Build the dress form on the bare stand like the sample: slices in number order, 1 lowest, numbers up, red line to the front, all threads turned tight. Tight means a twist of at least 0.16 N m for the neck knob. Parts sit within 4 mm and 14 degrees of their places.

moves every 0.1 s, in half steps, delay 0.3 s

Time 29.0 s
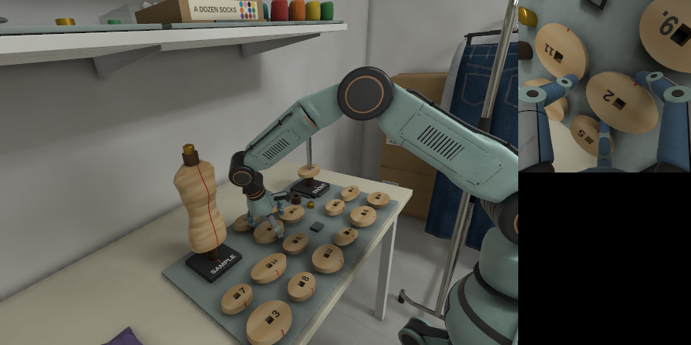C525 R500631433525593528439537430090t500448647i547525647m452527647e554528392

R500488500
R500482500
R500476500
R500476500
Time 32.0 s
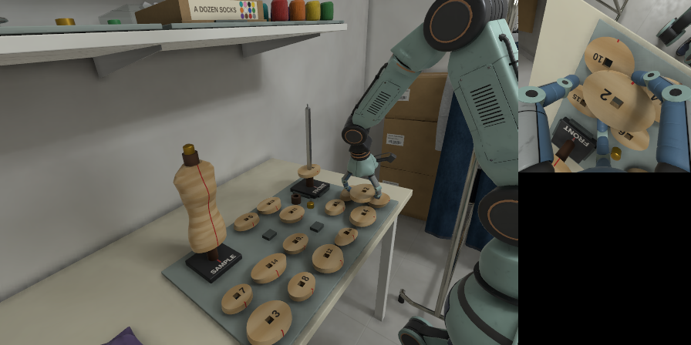C525 R590621462525594525437535431085t500453646i546522647m452523646e600499393

R507524502i488497499
R500512500t500498501i491499500m509499500
R499504498t500493500i498503500m503502500
Rt500491500i503505500m499505500
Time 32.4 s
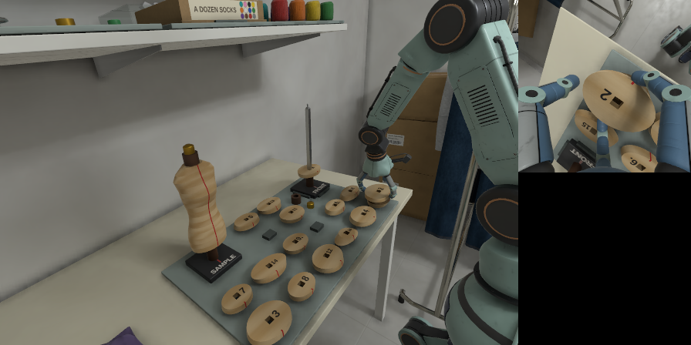C525 R599626465525594525437535431085t500453646i546522647m452523646e600501398

Ri503506500m498505500
Ri502505500m499505500
R498498501t500495500i504505500m496505500
R500486500i504502500m496503500
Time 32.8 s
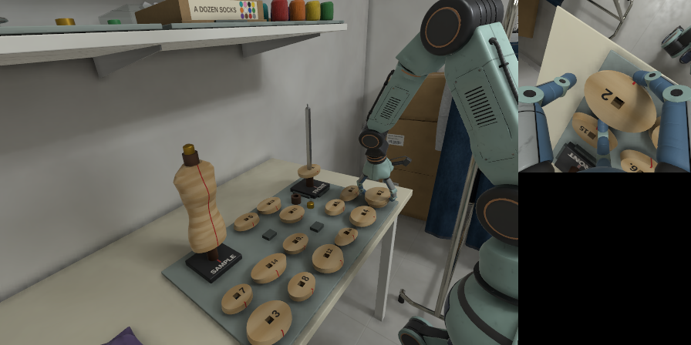C525 R599627465525593525437536431094t500445647i548526647m451526647e600501398

R500472500501504502500t500495500i504502500m496502500
R503466497499520509500t500485500i513507500m487506500
R504470492500536517500t500482500i516509500m484508500
R505480490499548522500
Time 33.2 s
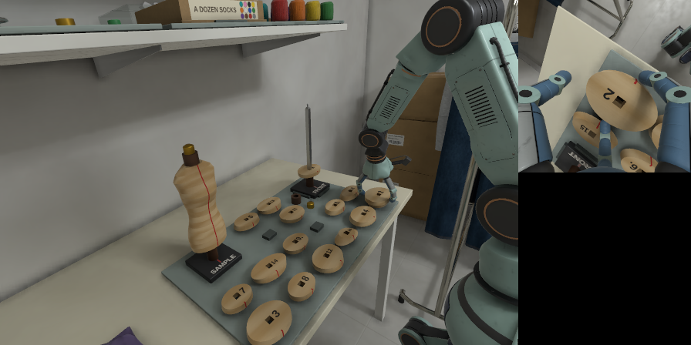C525 R599626465525593525437536431104t500441647i552531647m448531647e600500397

R507490489498554524500t500494499
R507496489499556526500t500498500
R506498487501556525500
R506500487499556526500
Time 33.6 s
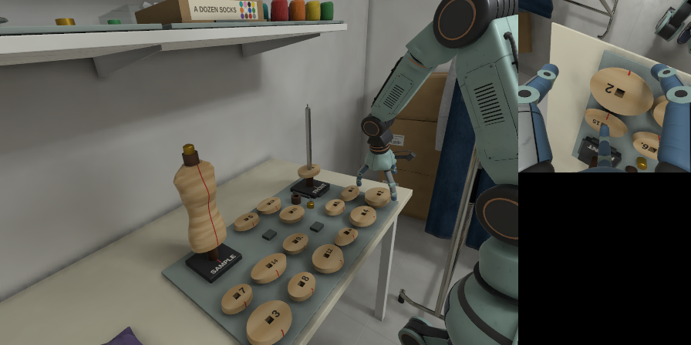C525 R600620463519596518415525453141t500422647i568540647m432539647e604497393

R506502487499556526500
R506502487499556526500
R506500487499554526500
R508500487499554526500
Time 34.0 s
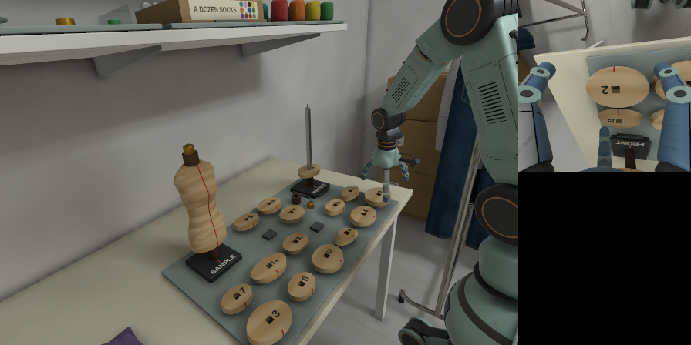C525 R601620460507599513401509488142t500421647i569540647m431539647e606497391

R506500487500556523500
R506502487500554523500
R506502487500548523500
R506500492500536517500
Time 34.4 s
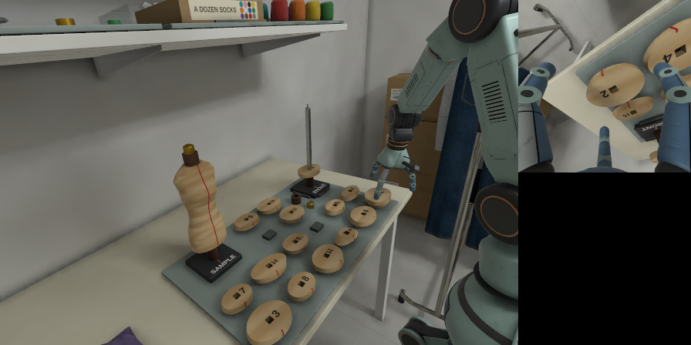C525 R602620457491599513408487536142t500421647i569540647m431539647e609495389

R502500495499522509500
R499500498499510504500
hold
hold
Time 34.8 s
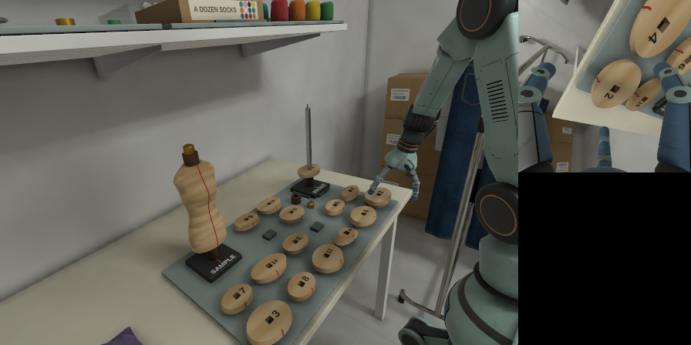C525 R603620455482597517425475562142t500421647i569540647m431539647e610494387

R501516497
R503532497
R503540497
R502538499
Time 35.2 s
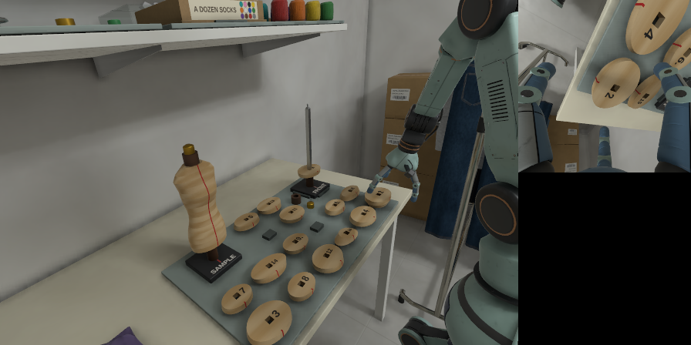C525 R603620455481596518429474565142t500421647i569540647m431539647e610495388

R500530500
R499524498t500506500i496497500m505497500
R500514500t500513500i490494500m511494500
R500506500t500512500
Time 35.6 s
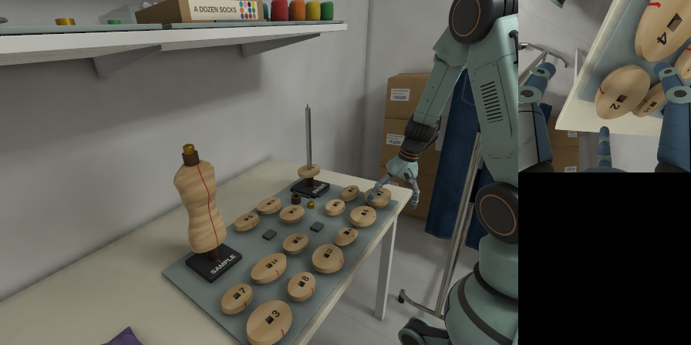C525 R603629454481597518429474565142t500421647i569540647m431539647e610497395

R500502500t500508500i501501500m499501500
R500502500t500496500i497500501m504499501
R500502500t500497501i492496502m509496502
Rt500502502i486493503m514492503
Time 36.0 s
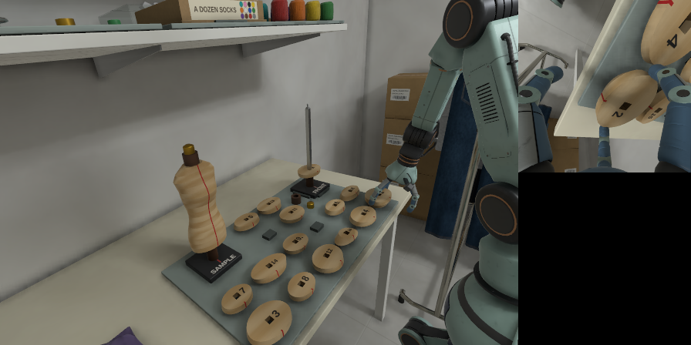C525 R603631454481597518429474565125t500433647i564535646m437535646e609498396

R500500500i486493503m514493503
R500498500
R500498500
R500496500i487496502
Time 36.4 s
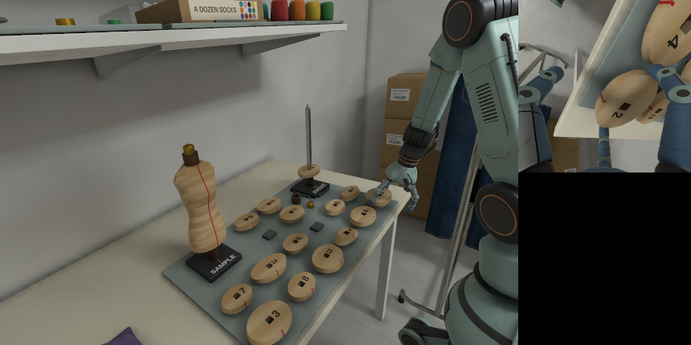C525 R603631454481596518429474565124t500433648i563534647m438533647e609498396

R500488500
R502480499
R502476499
R500478500
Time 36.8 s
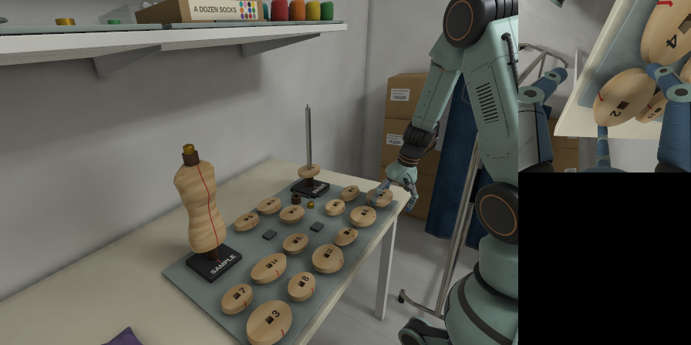C525 R603631454481597518429474565120t500435649i563532647m438531648e610498395

R500486500
hold
hold
hold
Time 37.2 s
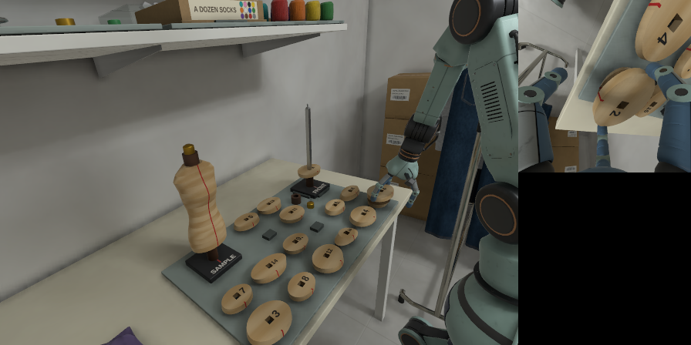C525 R603626454481597518429474565120t500435649i563532647m438531648e610496391

hold
R497476503
R493448505
R483422511
R469408522
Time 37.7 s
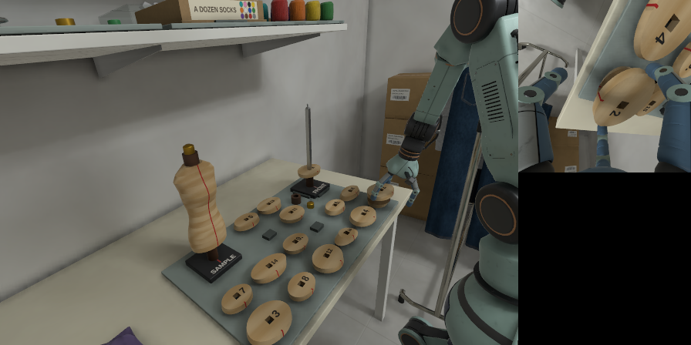C525 R604625454481597518429474565120t500435649i563532647m438531648e610496391

R461404529501500502500
R458404530
R456406531
R456406531501498502500
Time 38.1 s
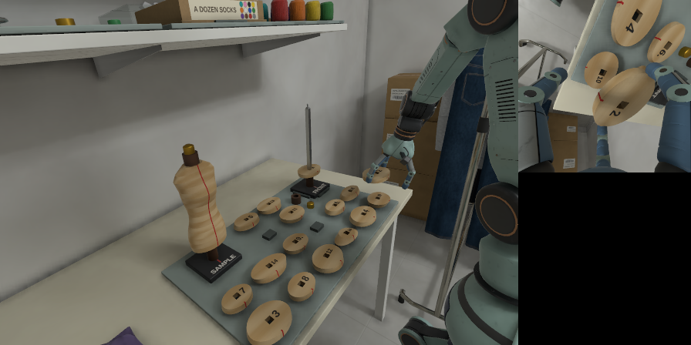C525 R597605458481596518429473565120t500435649i563532647m438531648e610492378

R456406531
R454404531
R455404533503500501500
R455406533503500503500
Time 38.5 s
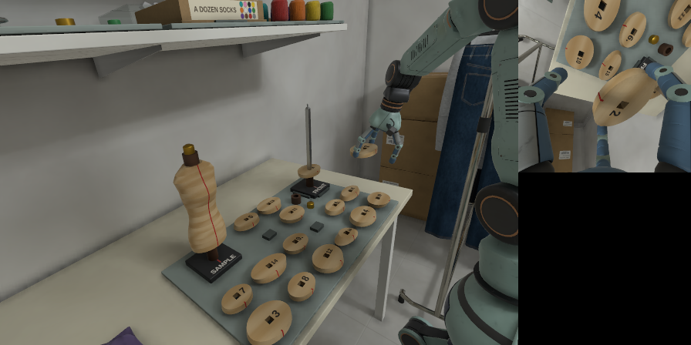C525 R588584465480596518429473564120t500435649i563532647m438531648e610491374

R454408531
R453414534
R445424541
R438440548501500502500
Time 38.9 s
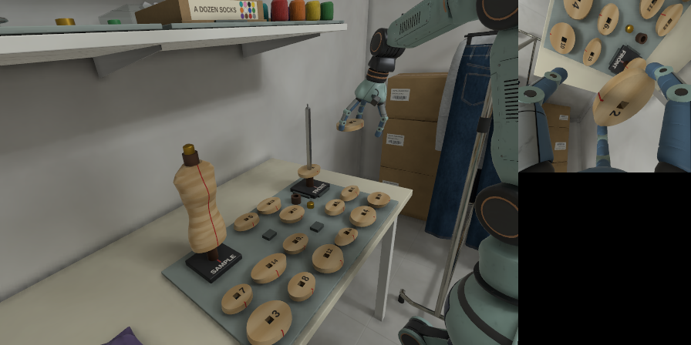C525 R579565471479596520429471564120t500435649i563532647m438530648e610492375

R430458553
R428474555
R428488555
R432496554
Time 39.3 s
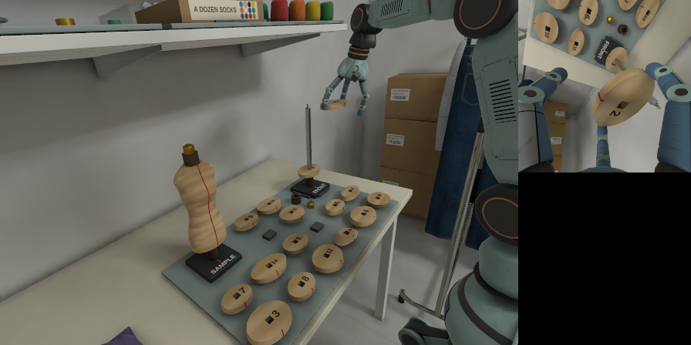C525 R564548482479596519429471564120t500435649i563532647m438531648e605496388

R448500540
R464500525
R483498512
R495500504503500501500
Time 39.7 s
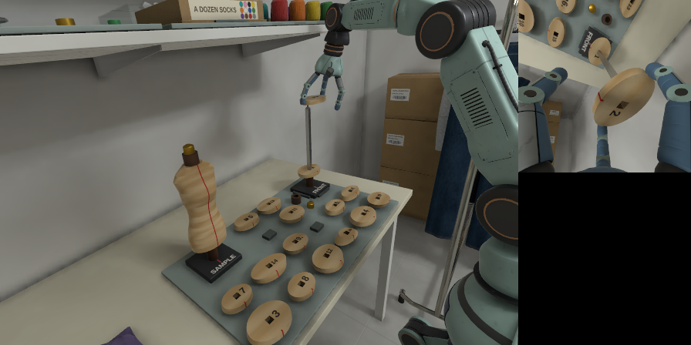C525 R550547493479596519429471564120t500435649i563532647m438531648e598504403

hold
R502498499
hold
hold
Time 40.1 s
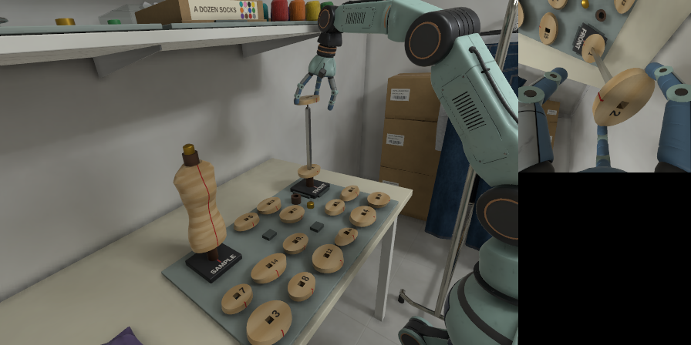C525 R548547495478595520429470564120t500435649i563531647m438530648e597506405

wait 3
R500512500
R500524500
R500532500500498500500
R500538500
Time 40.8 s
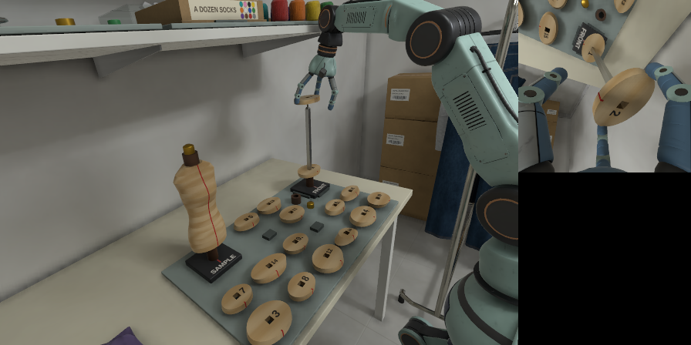C525 R548548495478595520429470564120t500435649i563531647m438531648e597505405

R500542500
R499548498
R499568498
R500588500
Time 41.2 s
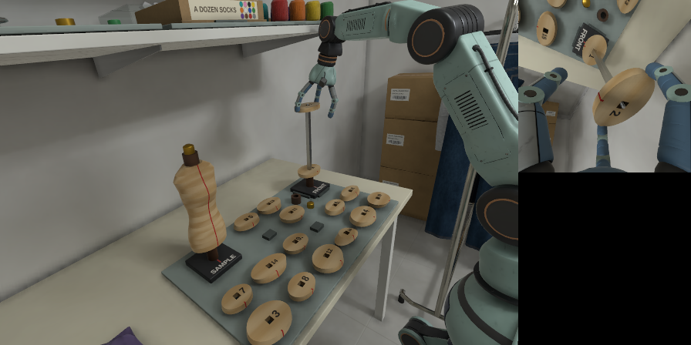C525 R548556495478595520429470563120t500435649i563531647m438530648e597505404

R500598500
R500600500
R500600500
R500600500
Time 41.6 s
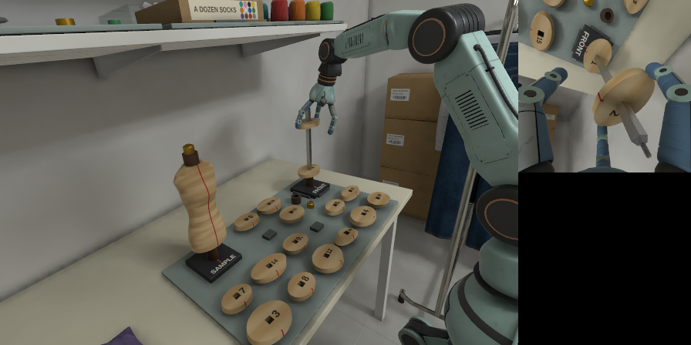C525 R548574495478595520429470563120t500435649i563531647m438530648e597505404

R500600500
R500598500
R500586500
R500572500i488497502m512497501
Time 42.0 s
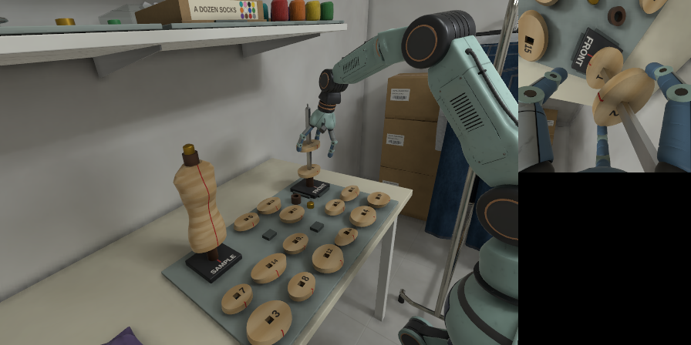C525 R548597495478595520429470563120t500435649i563531647m438530648e595508408

R500550500t500496500i492499502m507500502
R500528500t500490499i500504501m499505501
R500512500t500487497i506507499m493508499
Rt500490498i506508499m493508499
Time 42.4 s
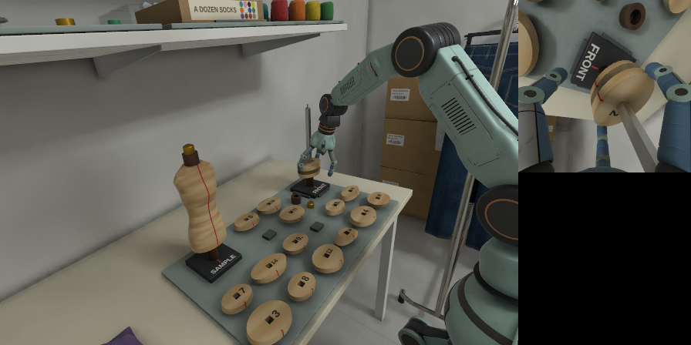C525 R548613495478595520429470563121t500434649i563531647m438530648e592512413

Ri505506499m495506499
Ri501503499m498503499
R501500497
R506500494
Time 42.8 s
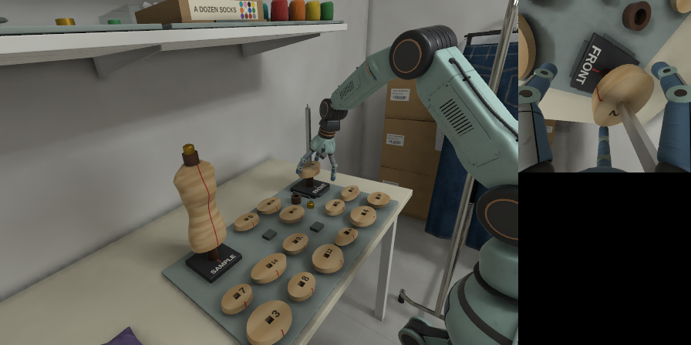C525 R548614495478595520429470563142t500421647i570539647m431539647e592513413

R514498486
R530492466498502501500
R544488444t500501500i499499501m501499501
R537490419500502500500t500505501i494496502m506496502
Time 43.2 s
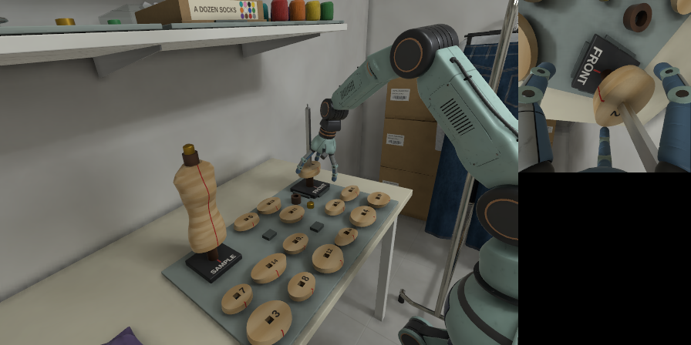C525 R549614494478595520429470563142t500421647i569540646m431540646e592512413

R518492402t500501500i499499500m501500500
R493496396499502498500t500503500i496497501m504498501
R472498397t500499499i502501499m499501499
R462500399
